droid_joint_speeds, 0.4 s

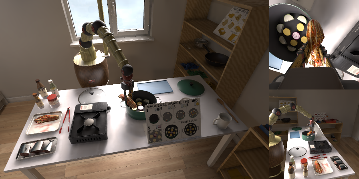R joints -26 42 21 62 0 55 -2, 694 327 177, 0 -1 -100, 48 -88 1, 34. Torso joints 241. Base. Camera 1597 212 1022, -76 14 -63, 19 98 -1

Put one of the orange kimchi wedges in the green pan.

[-0.20, 0.24, -0.13, -0.28, -0.01, 0.17, -0.30, 0.77, 0.000, 0.000, 0.000, 0.000]
